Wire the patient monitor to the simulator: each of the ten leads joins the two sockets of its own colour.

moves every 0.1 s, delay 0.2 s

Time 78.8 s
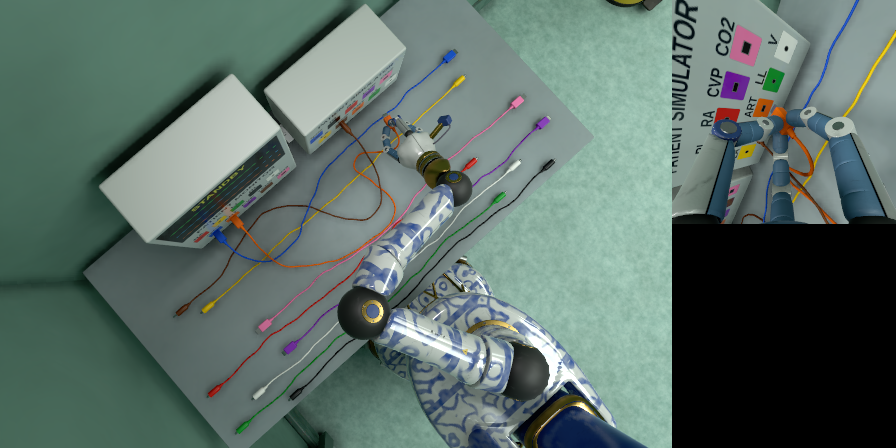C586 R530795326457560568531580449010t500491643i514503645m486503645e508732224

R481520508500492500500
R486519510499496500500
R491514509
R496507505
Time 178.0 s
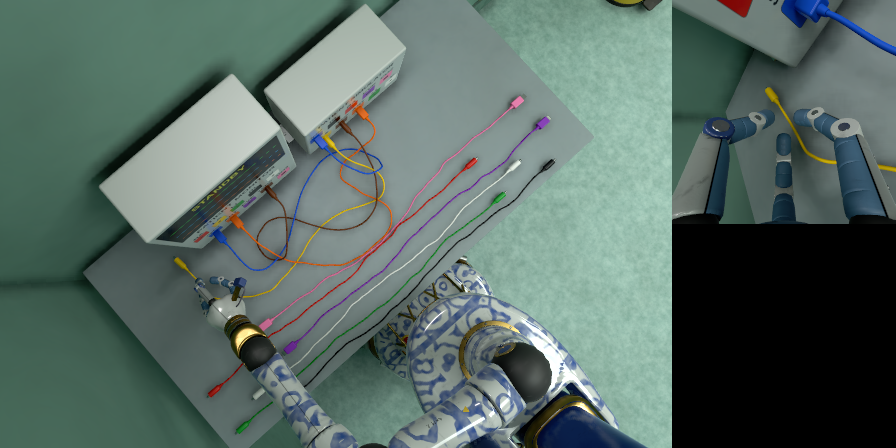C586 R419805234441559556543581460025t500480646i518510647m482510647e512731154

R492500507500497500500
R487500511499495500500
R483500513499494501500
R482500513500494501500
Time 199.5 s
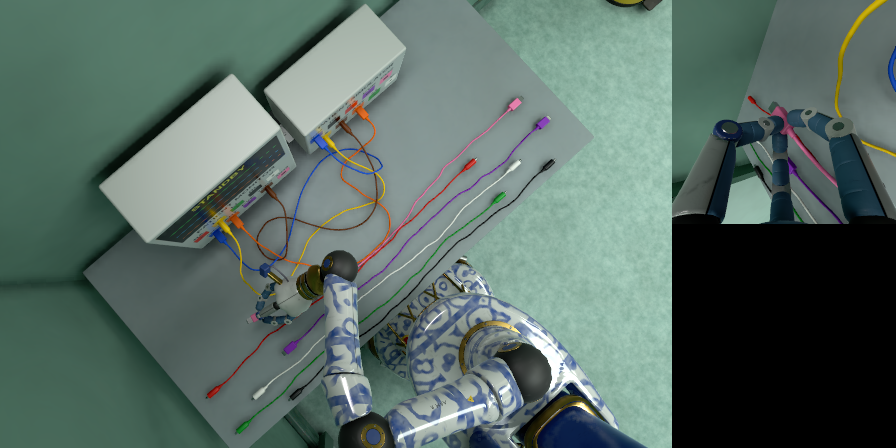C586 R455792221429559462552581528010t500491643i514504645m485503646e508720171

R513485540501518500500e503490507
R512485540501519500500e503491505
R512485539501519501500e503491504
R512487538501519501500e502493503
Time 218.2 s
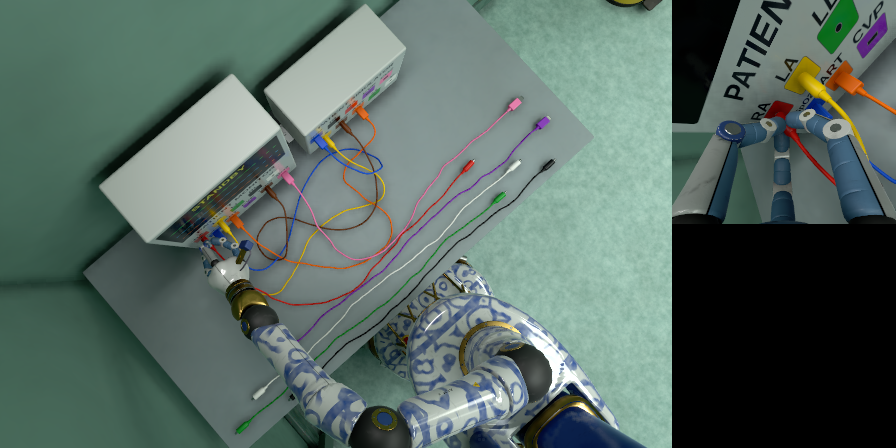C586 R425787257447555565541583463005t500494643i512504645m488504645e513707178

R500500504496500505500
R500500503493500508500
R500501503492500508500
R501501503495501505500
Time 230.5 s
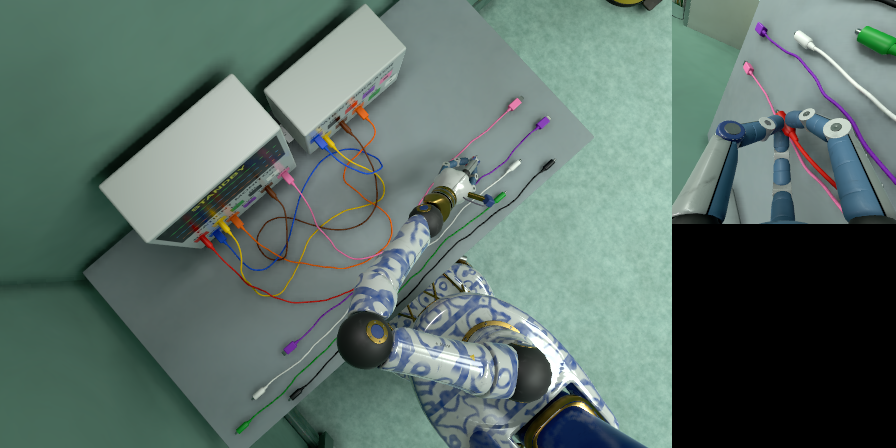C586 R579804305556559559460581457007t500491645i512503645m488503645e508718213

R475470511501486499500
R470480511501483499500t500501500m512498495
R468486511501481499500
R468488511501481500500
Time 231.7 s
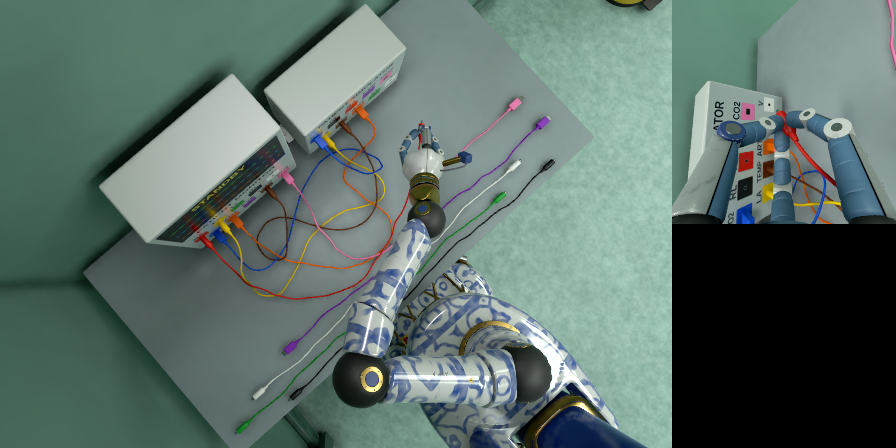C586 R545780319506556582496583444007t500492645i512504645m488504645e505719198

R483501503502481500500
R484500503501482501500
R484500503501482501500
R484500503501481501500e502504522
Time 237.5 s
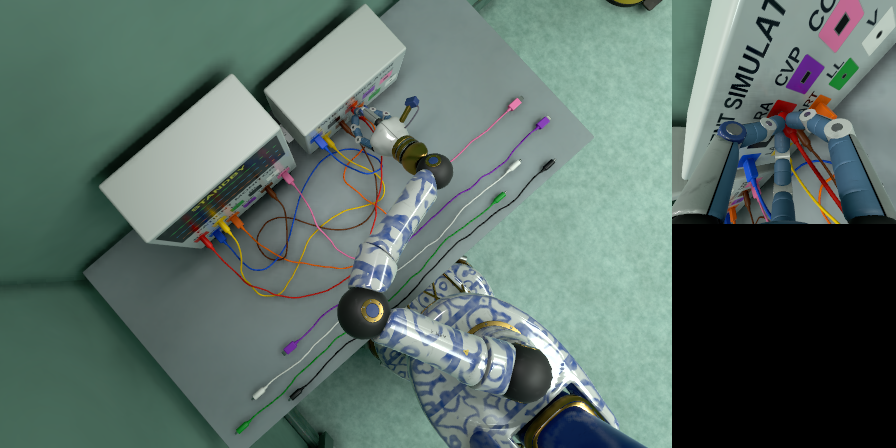C586 R511787332444552564535585461006t500493644i512504644m488505644e508731224

R499500504493500509500
R500501504493500508500
R498500503498499502500
R497500502504499496500
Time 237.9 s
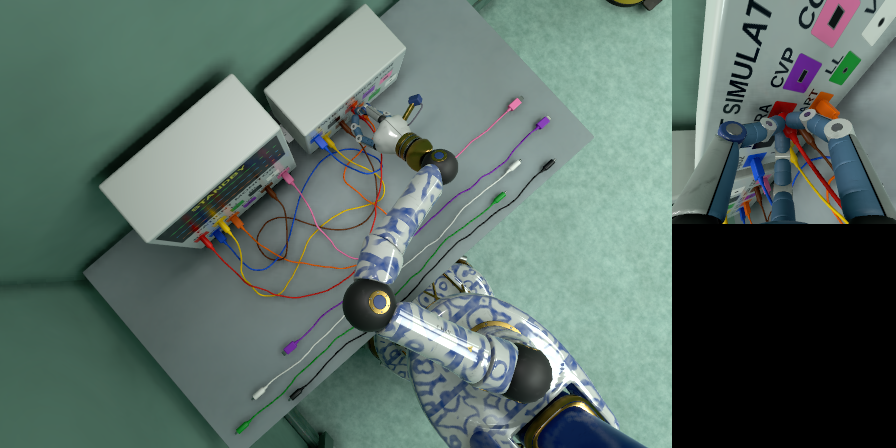C586 R511787332439551560527585455006t500493644i512504644m488505644e510728228

R496501501508500492500
R496501501508500491500
R496500501508500491500
R495501501508500491500
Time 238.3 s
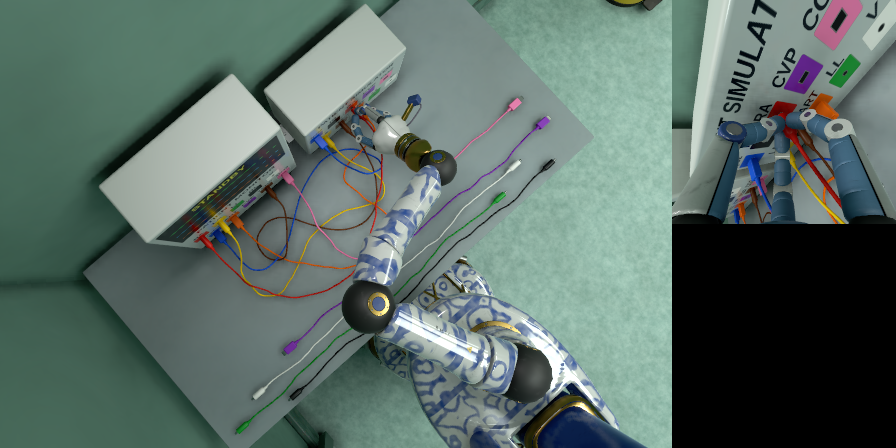C586 R511787332442552562532585459006t500493644i512505644m488504644e510728227

R495501501508500491500m518496491
R496501502507500492500
R497501502502500498500
R498501503497500505500i483494490
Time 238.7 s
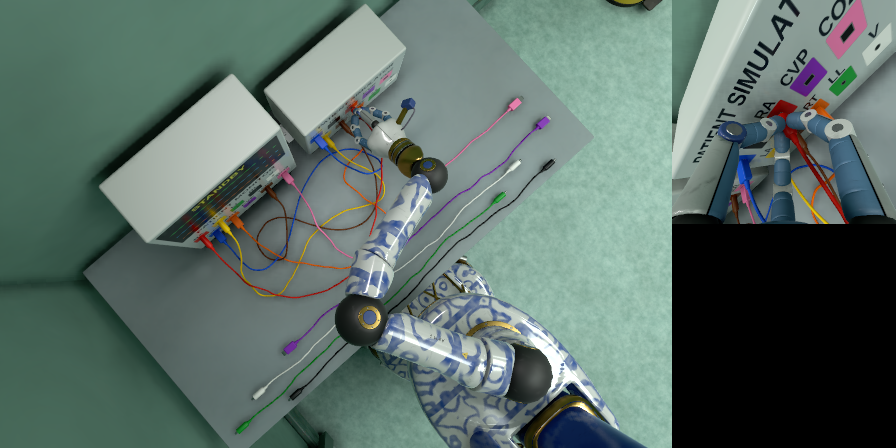C586 R511787332448552568544584468006t500493644i512505644m488504644e507731221

R499500504494500509500
R499500504493500509500
R498500503495500506500
hold
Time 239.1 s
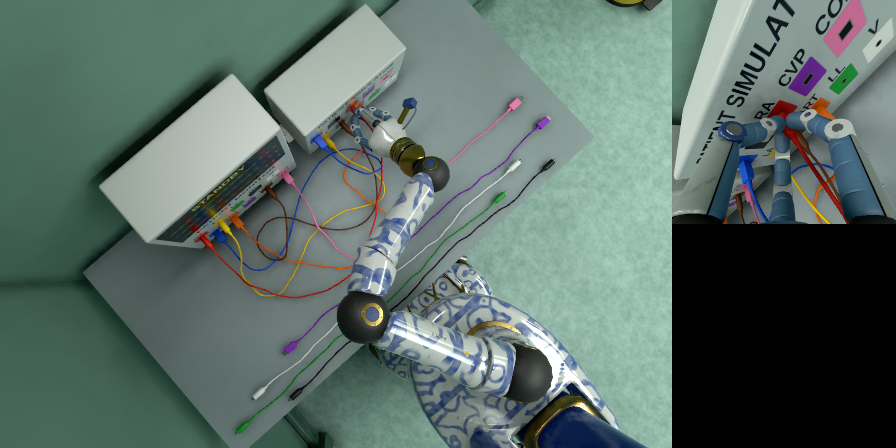C586 R511787332445552566538585464006t500493644i512505644m488505644e507729222

hold
Rt499500500i484496492m516496492
R498500502i489497495m511497495
Ri496499498m504499498
Ri501500500m500501500
R498501502t500499500i501500500m499500500
Rt500497500i501501500m499501500
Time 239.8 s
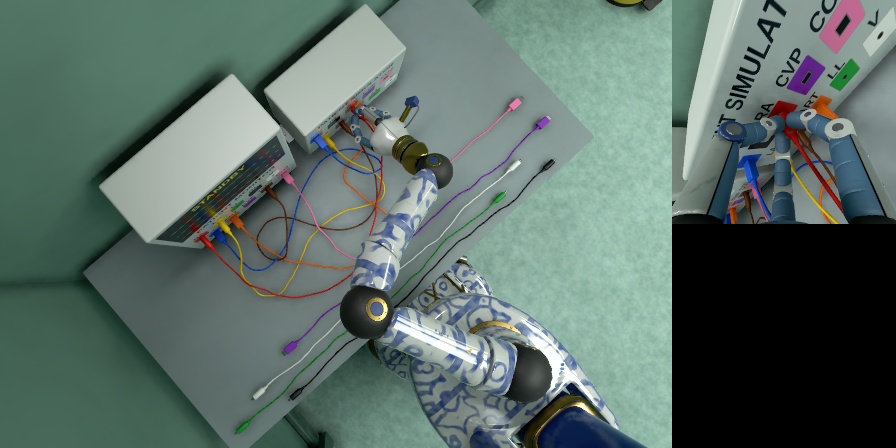C586 R511787332443552564535585462007t500493644i512505644m487505645e509727225

Ri501501500m499501500
Rt500497500m499501500
Ri501501500
R501500499
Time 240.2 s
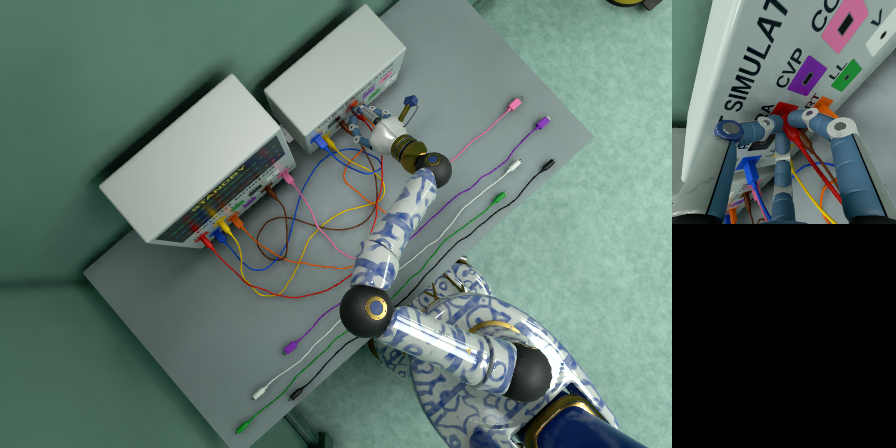C586 R511787333443552564535586462011t500490644i514505645m486507645e509728225

R504501495503500503500i499500500
R507503492507501507500t500501500i497498500m501500500e497511499
R508506491509501508500t500497501i498500500e495516498
R507508492509501508500t500498502i501503502m500502501e498513502
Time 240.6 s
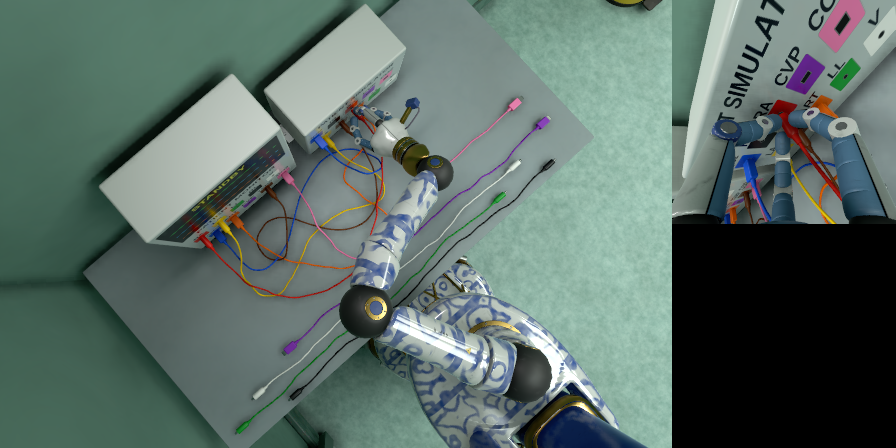C586 R512787331442548566532588464013t500489644i514506645m485507645e509728225

R508509495508502507500t500500502i498502502m502500502e508490512
R505507497506502506500e518469520
R502504498504501504500t500499501i496498501m503498501e517473518
Ri496497500m505497500e509487509
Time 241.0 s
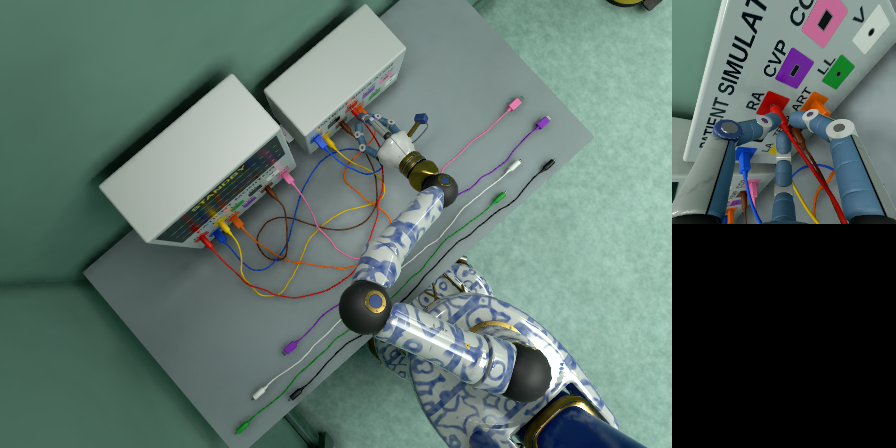C586 R515790329440534572522594475014t500487646i513507647m486508647e509730226

Rt500499500i495497500m505497500
R499499501i495497499m506497499
R499497502i495497499m501500499
R498495502t500505498i494497497m507496496
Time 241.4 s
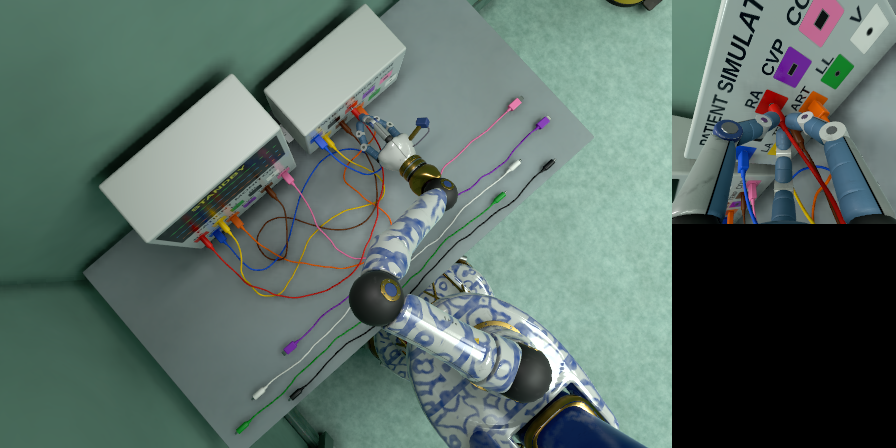C586 R515791328439530573520595477008t500486647i509505647m490506648e513723231

R497496503t500513493i485492490m517490489
R496498504t500520489i477487482m526485482
R495499505t500521488i475486479m527484479
R493500505
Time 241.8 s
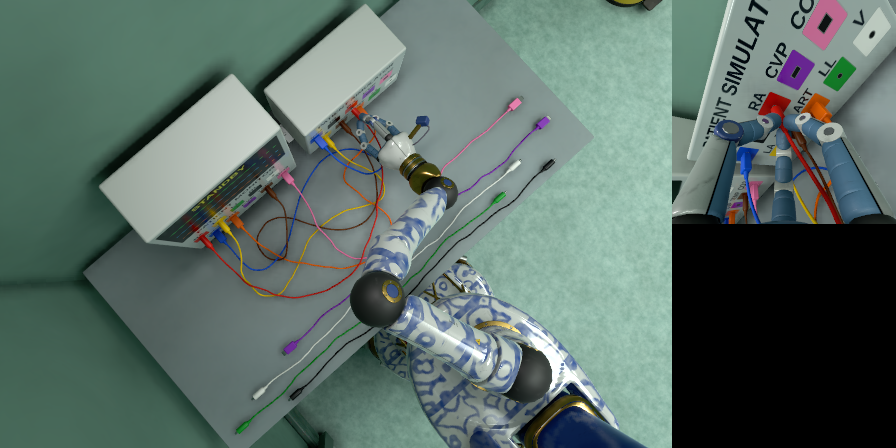C586 R514790329439531573520595476003t500489645i507504646m491505647e513722230

R492500506t500517490m526485480
R491500507i475486480
R491501508
R490501509
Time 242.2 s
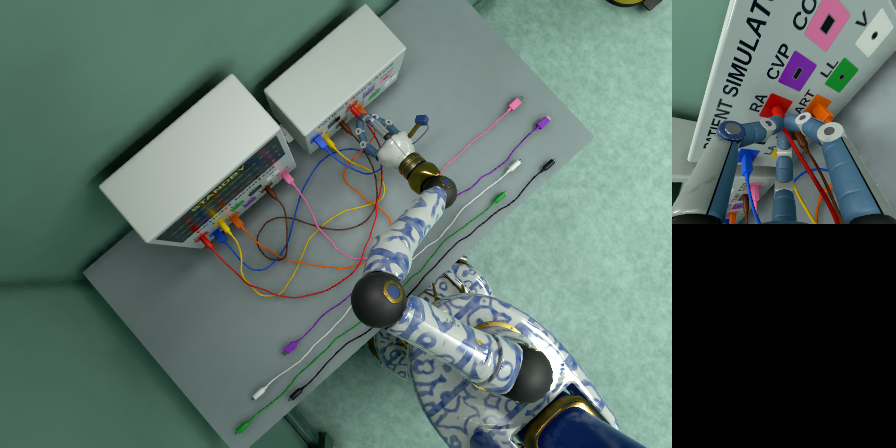C586 R514790329439531573520595476001t500492644i507503646m492506646e514722231

hold
hold
R495500505t500515491i475487481
R498500503500499500500t500510494i482490487m520487486
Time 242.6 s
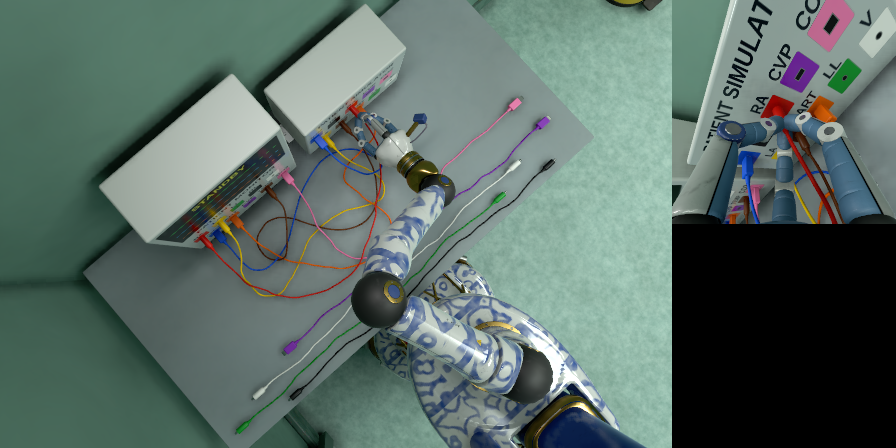C586 R513790330439531573520595476001t500493644i507503646m492506646e514722231

R498499502t500497500i498500497m504497496
R499498502t500488503i509506501m492504500
R500497501t500487503i511507501m490505500
R501497499t500487503i512507502m490505501
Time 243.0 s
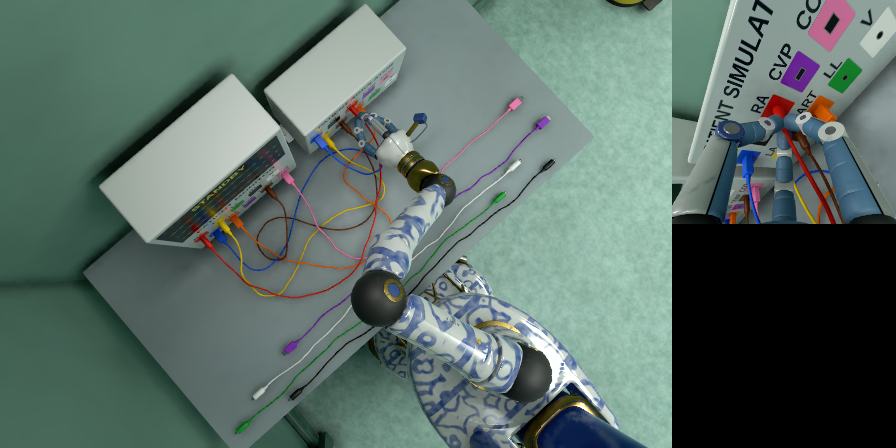C586 R513789330439531573520595476004t500491644i508504645m491506646e514721231

R504498495t500496501i506504501m494503501
R508497491i502501500m499501500e499499497
R514495485499500500500t500502499m501499500e499496495
R520494480498501499500i499499500m501499500
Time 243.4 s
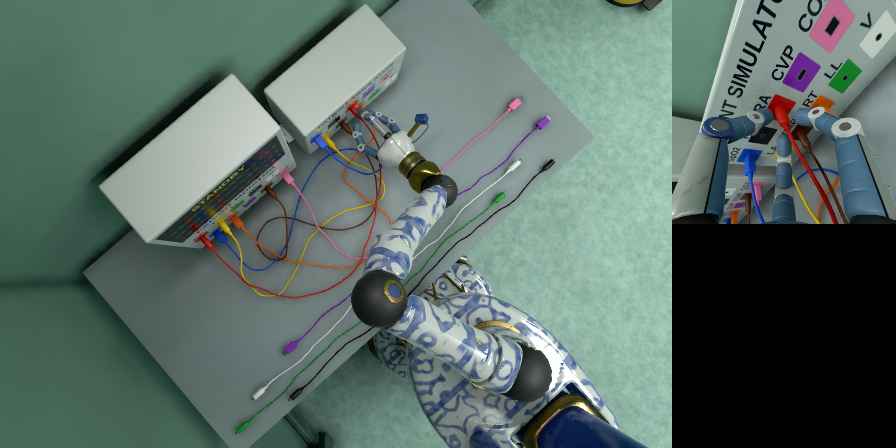C586 R514788329439531573520595477028t500478647i519511647m481511647e514720230

R524494481494504496500
R526495485490506492500
R523496490487508490500e505474481
R522498494486509490500
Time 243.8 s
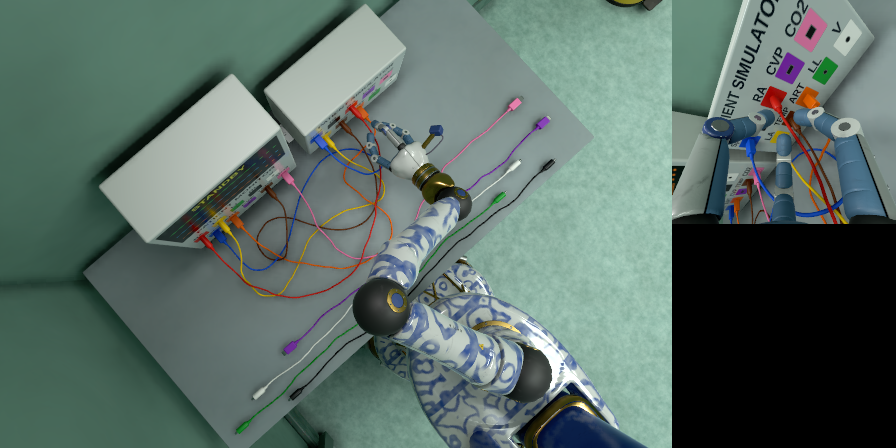C586 R521787322441535573522594472026t500480646i518510647m482510647e514716227

R525500496488512492500
R531501496491515494500
R536503495495517497500
R539505496498519499500e497502495
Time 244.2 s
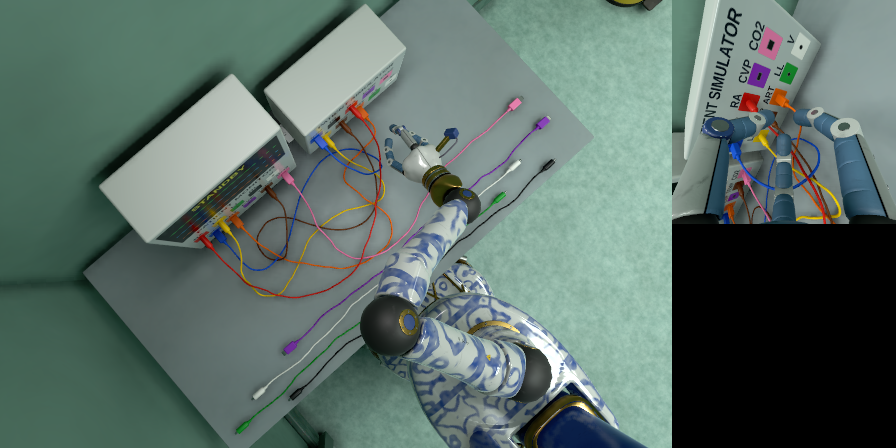C586 R534786318459556572527583451025t500480646i518510647m482510647e517706221

R539505499500519500500
R538505501500519500500
R538505502500520500500
R538505503500520499500
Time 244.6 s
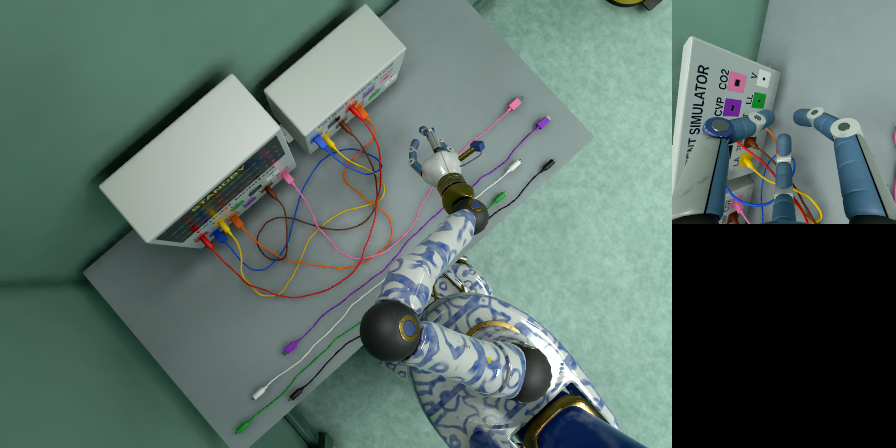C586 R550788317479559578514581443025t500480646i518510647m482510647e517705219

R538505503500519499500
R539506502500519500500e496511507
R538506499500519500500e491519505
R536506497500519500500e487525502
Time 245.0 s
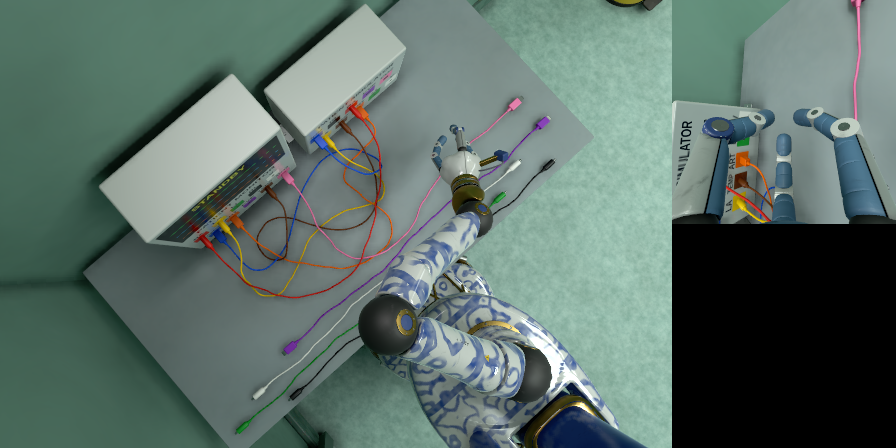C586 R567790318502559581498581441025t500480646i518510647m482510647e516707221

R536506495500519500500e487527502
R536506492499519500500e489526502
R536506489499520499500e492523502
R536506487500520499500e493521503
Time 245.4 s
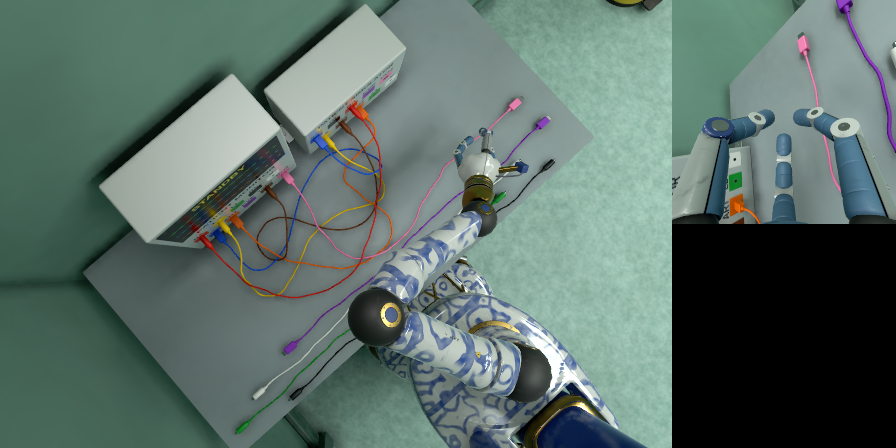C586 R584793316524559577482581444025t500480646i518510647m482510647e513716223

R537506485500519500500e496516506
R538506482500519500500e500513509
R540510482500519500500e503512514
R541513484500518500500e507512521
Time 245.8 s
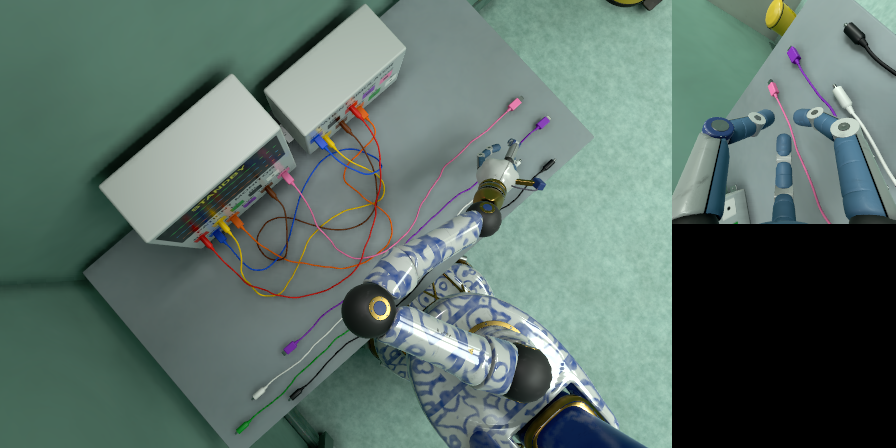C586 R600795310544559568467581451025t500480646i518510647m482510647e510725225

R537518488499513500500e508517524
R530520491499509500500e507526522
R521518494499505500500e503530515
R514512496500503500500
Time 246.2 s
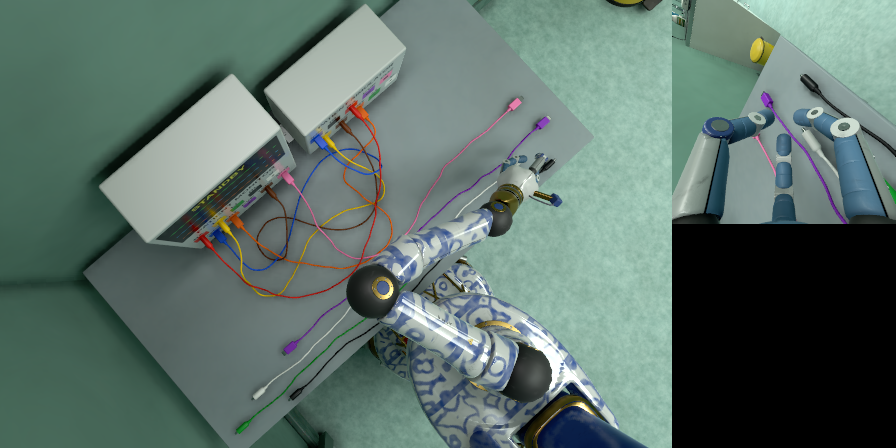C586 R616801303558559556457581459025t500480646i518510647m482510647e512731233

R507506498
hold
hold
hold
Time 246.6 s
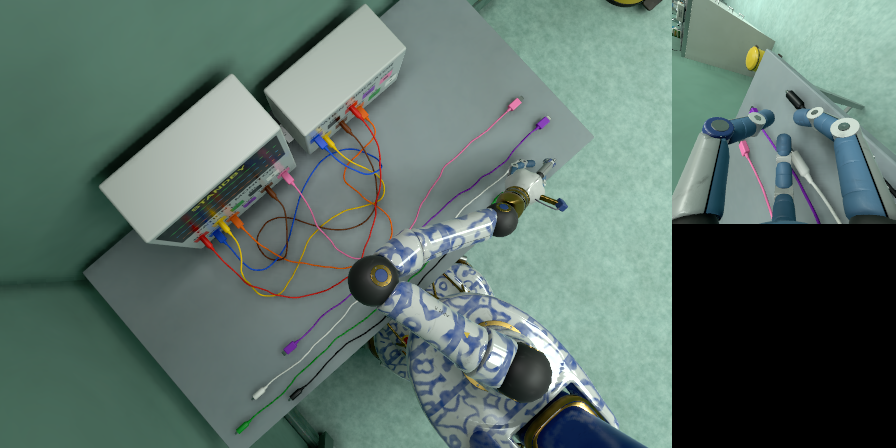C586 R621806302560559554456581461025t500480646i518510647m482510647e513740238

R505502501
R511505502499501500500
R516508504
R517509505500501500500
R513511504
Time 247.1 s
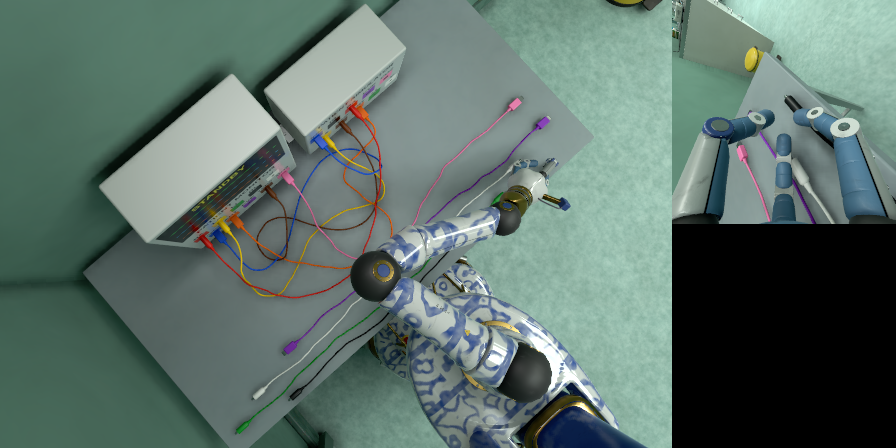C586 R624807303561559553455581461025t500480646i518510647m482510647e514742240

R508512503
R505510502
R503507501t500502500i497498500m502499500
R500507500t500508500i495498500m504498500e498511498
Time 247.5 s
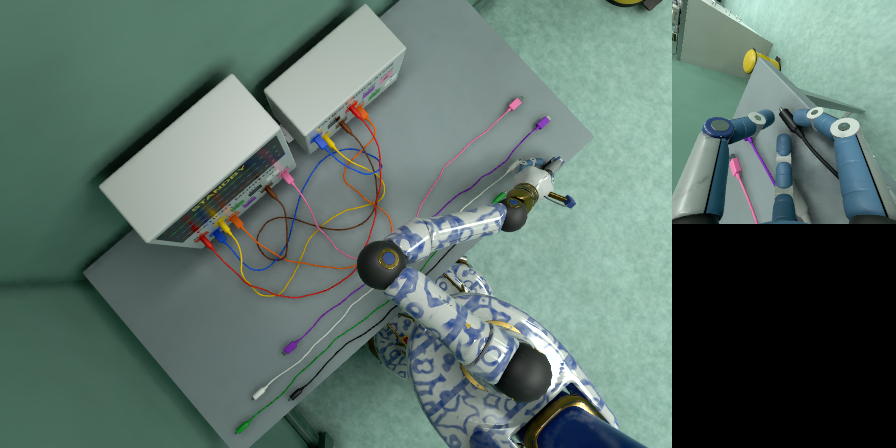C586 R629812304561559553455581462025t500480646i518510647m482510647e518748245

R500509500t500507500i495499500m505499500e499515498
R500508501i495500500e498516497
R500507501t500504500i496502501m504503501e498513497
R500506501499500500500t500502499i497505500m503505500e499509498
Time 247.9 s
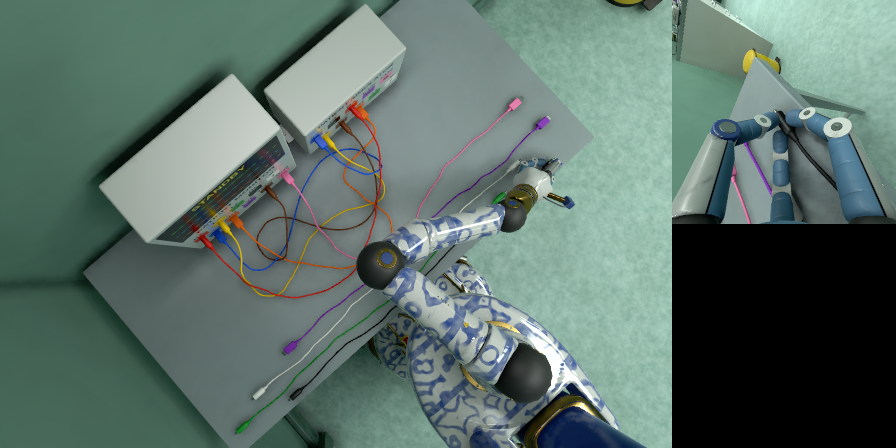C586 R629814304561559553455581462012t500486646i513502645m485502645e518752245

R500506501t500505497i493503498m506503498e499505499
R500507501t500509495i490502496m510502496
R500506501
R500503501i490502496m510502497
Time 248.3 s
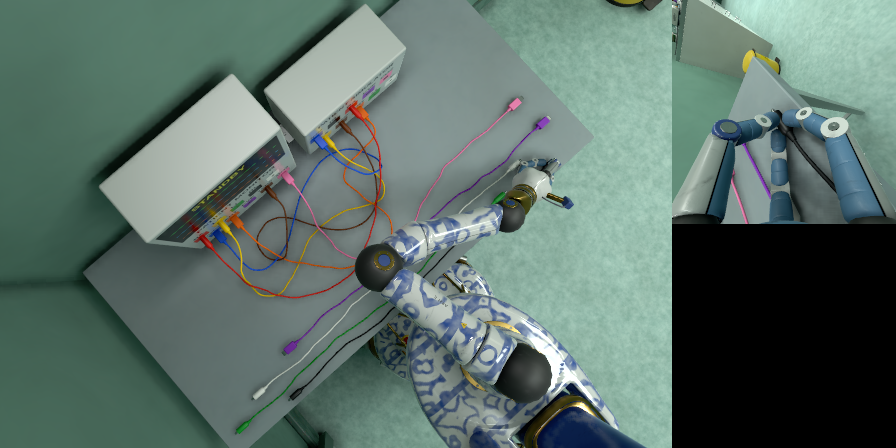C586 R629814304562558553456581462011t500486646i512500645m486500644e517755244

R500499501t500508496
R500494501
R500490501
R500488500t500503499i490497495m510497495
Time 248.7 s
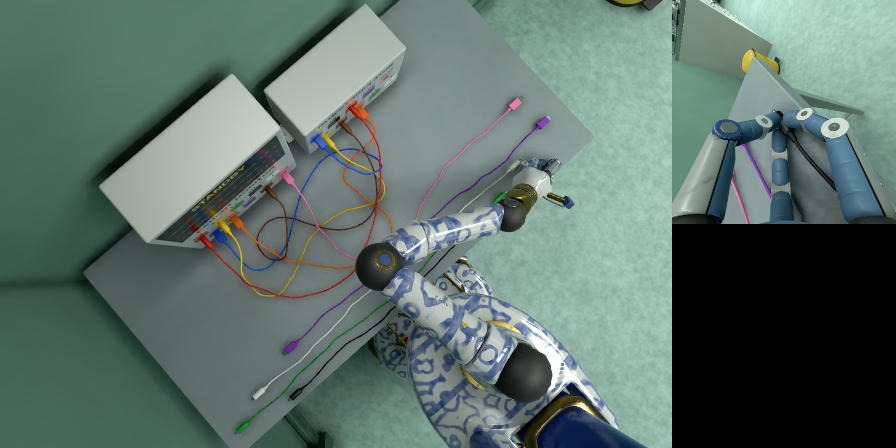C586 R629814304561559552455581462008t500488645i512502645m487502645e517754244

R500488500i489496495m511496495
R500492500t500501500i489496494
Rm511497494
hold
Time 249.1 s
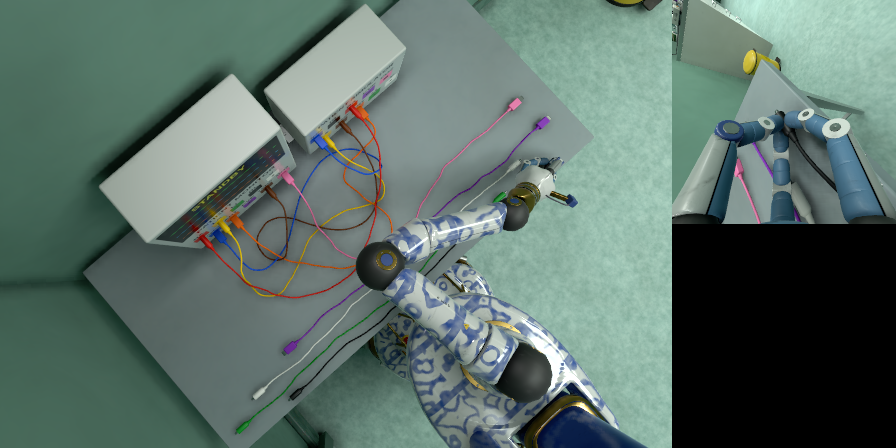C586 R629809304561559552455581461007t500491644i512503645m487503645e517750245

hold
R499495501
R497488503500499500500t500501500i488497494
R494478506500498500500
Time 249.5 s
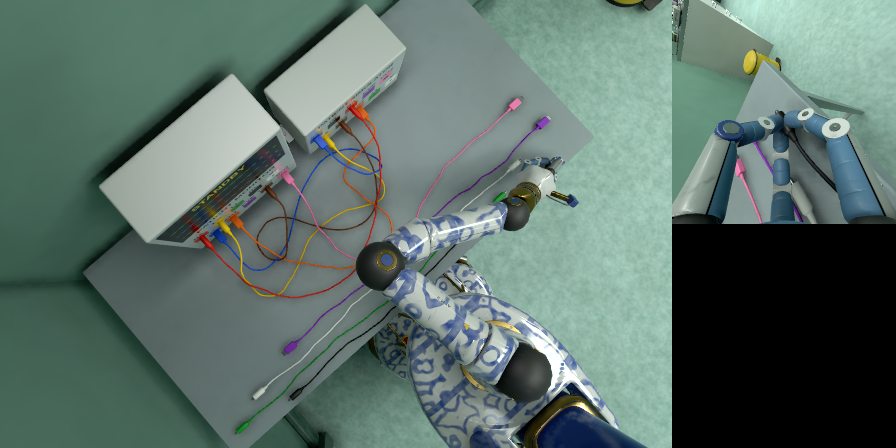C586 R629809304561559552455581461007t500491644i512502645m487503645e517749245

R491469509501497500500
R482462511501495499500m511497494
R472461512500491499500e490465477
R460471510500487499500
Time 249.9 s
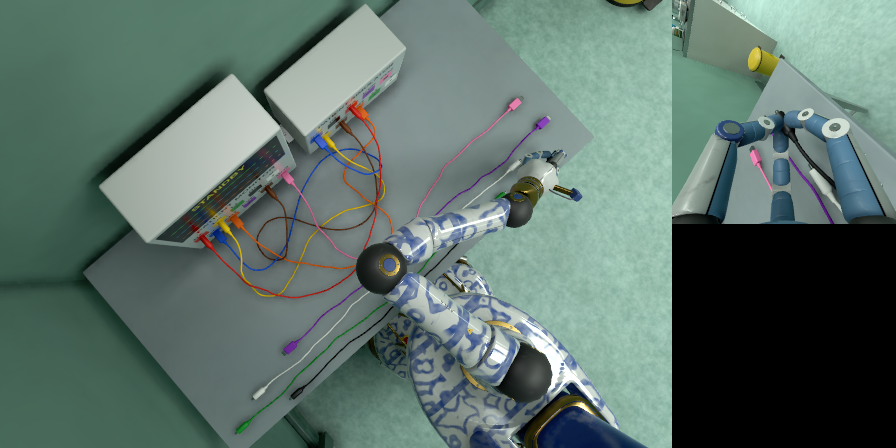C586 R626799307559559555457581460007t500491645i512502645m487503645e517740243

R451482508501485500500
R446488507501484500500t500501500
R446489507501483500500t501500500
R446490507501483499500
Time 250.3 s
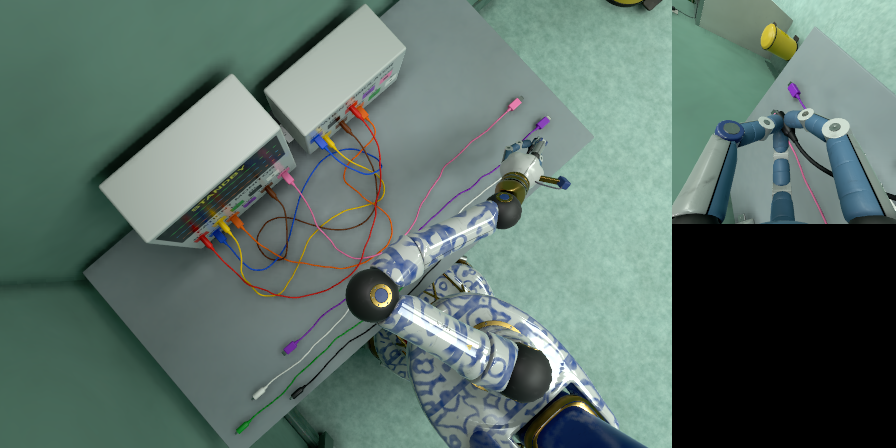C586 R608788312549558565465581453007t500490645i512502645m487503645e512729232

R447490507501483499500e488502468
R446489506501483500500m512497494e491501470
R447490506501483500500i487497493
R447490506501482500500
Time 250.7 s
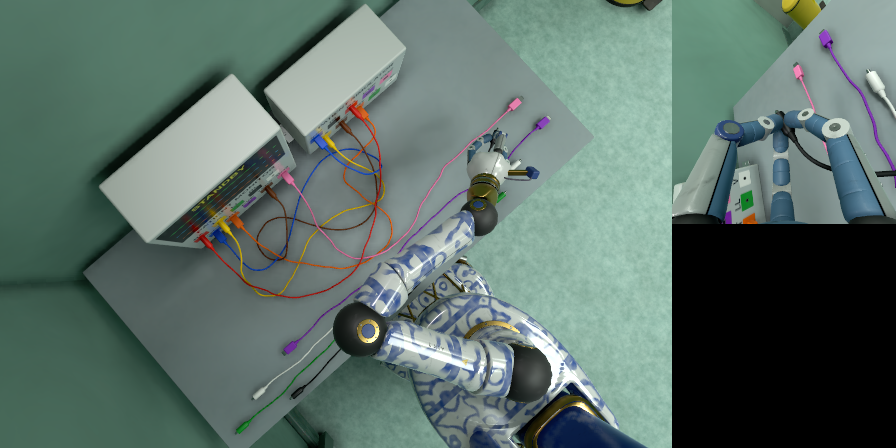C586 R585783315532557576478582447007t500490645i512502645m487503645e506728217

R448491505501481500500
R452494502501481500500i488498494m511497494e496504483
R457496499501481500500e496508487
R461498497501480501500m512497494e497509493
